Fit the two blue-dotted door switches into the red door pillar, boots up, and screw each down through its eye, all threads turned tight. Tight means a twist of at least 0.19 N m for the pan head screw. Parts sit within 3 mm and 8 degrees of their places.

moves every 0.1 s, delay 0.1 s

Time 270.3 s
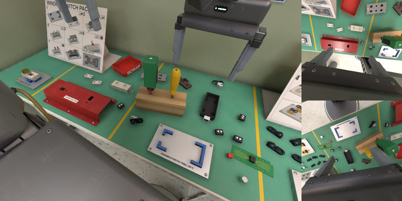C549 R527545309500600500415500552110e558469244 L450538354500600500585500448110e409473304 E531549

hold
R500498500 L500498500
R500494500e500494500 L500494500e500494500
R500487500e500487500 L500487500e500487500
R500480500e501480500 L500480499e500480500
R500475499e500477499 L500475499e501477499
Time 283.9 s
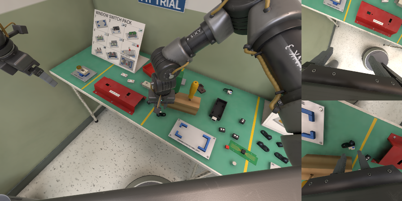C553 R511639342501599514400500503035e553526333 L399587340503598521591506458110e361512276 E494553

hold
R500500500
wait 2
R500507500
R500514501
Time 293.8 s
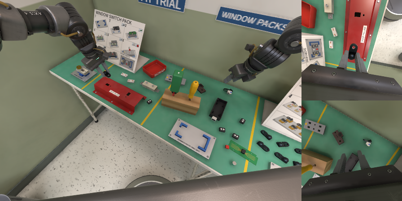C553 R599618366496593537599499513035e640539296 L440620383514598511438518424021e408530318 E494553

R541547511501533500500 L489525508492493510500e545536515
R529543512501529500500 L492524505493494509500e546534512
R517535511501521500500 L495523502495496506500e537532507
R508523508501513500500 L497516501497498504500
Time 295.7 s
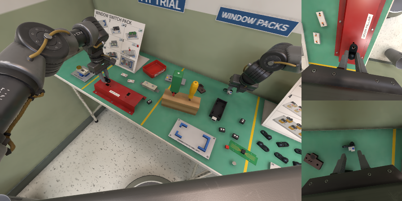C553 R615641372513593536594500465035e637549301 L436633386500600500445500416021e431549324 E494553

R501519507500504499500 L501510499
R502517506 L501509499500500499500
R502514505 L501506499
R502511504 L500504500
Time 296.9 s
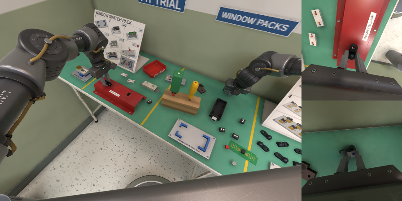C553 R616652375515593534592499460021e633555306 L436639386501600500446501416021e429553324 E494553

L500508500
L500507500
L500504500
L500502500
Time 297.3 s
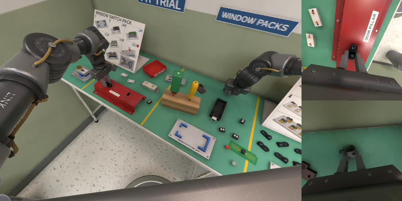C553 R616652375515593534592499460021e633555306 L436642386501600500445501416021e430555324 E494553

hold
hold
L500502500500500500510
L500502500500500500509
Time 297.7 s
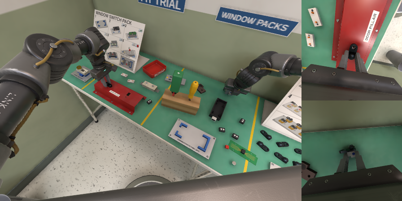C553 R616652375515593534592499460021e633555307 L436642386501600501446501416021e430555324 E494553

hold
hold
R499494500 L500497500
R499484501501499500500 L500489500
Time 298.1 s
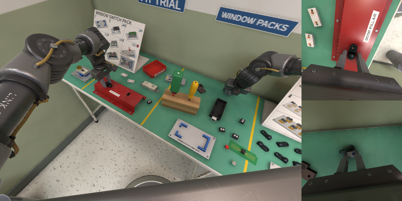C553 R616651375515593534592499460021e633555307 L436643386501600501445501416030e430555324 E494553

R496470502503496501500 L500478499499496499500
R491457504505492501500 L501469496497491498500
R481449505508487501500e512477484 L503463493495485496503
R469445507511482502500 L506460491494481495500
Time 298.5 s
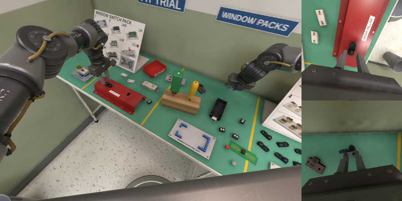C553 R613639376512591540594502467021e636551303 L436634385503600498452500412030e430551324 E494553

R458447506512479502500 L509459489493478494500e498474498
R449450505513479502500 L512459487493478495500e493468497
R443455502512479502500 L513459485493479495500e490466495
R439460499511481502500 L515461485493480495500e490468494
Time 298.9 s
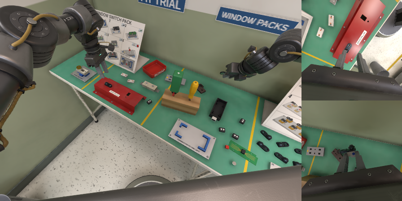C553 R597619379497583555600507494021e640544298 L440618381511599492479494402033e429541323 E494553

R436464498511482503500 L516463485493481495500e489469493
R434467497511482502500 L517464485494482495500e487470492
R433470495510482502500 L518464485494483495500e487472491
R433472493510483502500 L518466485494483496500e487474490
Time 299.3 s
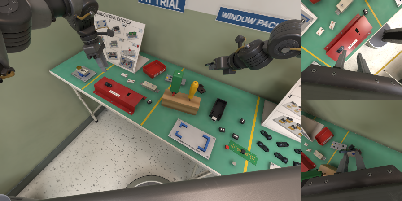C553 R572605378481574564598508520021e637540300 L446603375520597488503487401033e424528320 E494553

R432474492510484502500 L520467485494483496500e487477490
R431476492510484502500 L521468486494483495500e487479491
R430478491510483502500 L522469486494482495500e486481490
R430480490510482502500 L522470486494482495500e485483490
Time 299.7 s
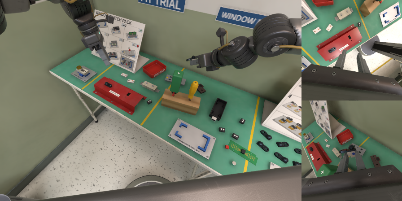C553 R545595375465565567591506542021e630536308 L454591369528595486525478406033e419519317 E494553

R430482488511482502500 L523472486494482495500e484488491
R429484487512481503500 L525473486494481495500e483490492
R429488485512479503500 L527477486493479495500e482496494
R429491483513477503500 L530480487492476494500e481503496
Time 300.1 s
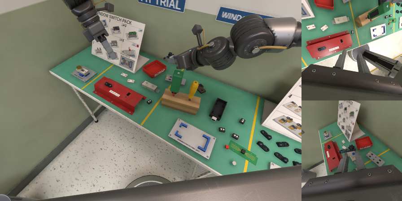C553 R518589371447554565578500563021e619535318 L463580364538592487546469417033e413513313 E494553

R434496481515475503500 L531486489491473493500
R442502479517472503500 L533495491490471492500
R457506482516474503500 L531504494491474493500
R475508486513479503500 L526511497493479494500
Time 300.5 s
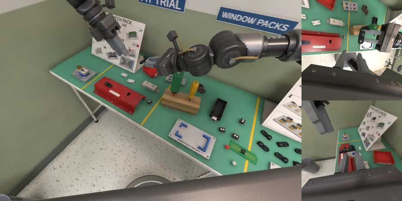C553 R494587363425541552552487584021e610545325 L476575360549587492569456442033e406517313 E494553

R488507491509487503500 L518512498496486496500
R497504495 L509507499498493498500
R500501498501498501500
hold
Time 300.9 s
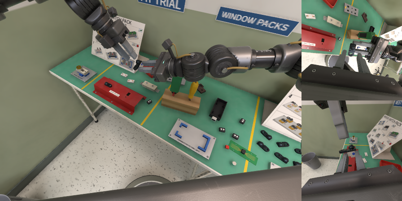C553 R488589360416533544539480590021e610555325 L481579359554584496575450457033e402525314 E494553

hold
hold
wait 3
R500501499
hold
